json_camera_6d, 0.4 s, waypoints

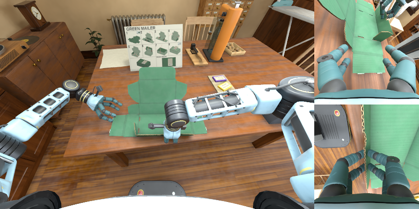R 57 142 537, 0 52 85, 0 -85 52, 0, tips 19 -5 129, 19 7 129, -19 8 127, -19 -4 127. L -214 37 592, 83 49 26, -3 51 -86, 82, tips 18 49 131, 19 -49 131, -19 -50 131, -19 50 131. Base. Head 0 52. Camera 558, 0 -62 -78
{"right": {"position": [0.057, 0.142, 0.537], "rotation": [-1.000, 0.002, -0.002, -0.003, -0.854, 0.521], "gripper": 0.000, "thumb": [0.019, -0.005, 0.129], "index": [0.019, 0.007, 0.129], "middle": [-0.019, 0.008, 0.127], "ring": [-0.019, -0.004, 0.127]}, "left": {"position": [-0.214, 0.037, 0.592], "rotation": [0.556, -0.706, -0.438, -0.028, 0.511, -0.859], "gripper": 0.082, "thumb": [0.018, 0.049, 0.131], "index": [0.019, -0.049, 0.131], "middle": [-0.019, -0.050, 0.131], "ring": [-0.019, 0.050, 0.131]}, "base": [0.000, 0.000, 0.000], "head": [0.001, 0.902]}

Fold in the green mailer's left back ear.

{"right": {"position": [0.057, 0.146, 0.545], "rotation": [-1.000, 0.003, -0.003, -0.004, -0.849, 0.529], "gripper": 0.000, "thumb": [0.019, 0.019, 0.113], "index": [0.019, -0.028, 0.102], "middle": [-0.019, -0.022, 0.105], "ring": [-0.019, 0.025, 0.104]}, "left": {"position": [-0.164, 0.031, 0.610], "rotation": [0.579, -0.782, -0.231, 0.018, 0.295, -0.955], "gripper": 0.082, "thumb": [0.018, 0.049, 0.131], "index": [0.019, -0.048, 0.131], "middle": [-0.019, -0.050, 0.131], "ring": [-0.019, 0.050, 0.131]}, "base": [0.000, 0.000, 0.000], "head": [0.002, 0.902]}
